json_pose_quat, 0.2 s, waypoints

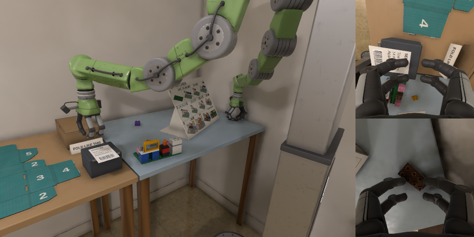R 393 -532 10, -1 0 -100, -52 -85 0, 31, tips 19 -24 131, 18 24 131, -18 24 131, -18 -24 131. L 542 365 123, -1 0 -100, 100 -4 -1, 23, tips 19 19 130, 18 -20 130, -18 -19 131, -18 19 131. Base. Camera -188 696 467, 62 -71 -34, -74 -67 3
{"right": {"position": [0.393, -0.532, 0.010], "rotation": [0.001, 0.962, -0.272, -0.003], "gripper": 0.031, "thumb": [0.019, -0.024, 0.131], "index": [0.018, 0.024, 0.131], "middle": [-0.018, 0.024, 0.131], "ring": [-0.018, -0.024, 0.131]}, "left": {"position": [0.542, 0.365, 0.123], "rotation": [0.004, -0.720, -0.694, 0.004], "gripper": 0.023, "thumb": [0.019, 0.019, 0.130], "index": [0.018, -0.020, 0.130], "middle": [-0.018, -0.019, 0.131], "ring": [-0.018, 0.019, 0.131]}, "base": [0.000, 0.000, 0.000]}

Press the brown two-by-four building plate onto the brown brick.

{"right": {"position": [0.393, -0.532, 0.006], "rotation": [0.002, 0.962, -0.272, -0.002]}, "left": {"position": [0.541, 0.365, 0.123], "index": [0.018, -0.019, 0.130], "middle": [-0.018, -0.019, 0.130], "ring": [-0.018, 0.019, 0.130]}}
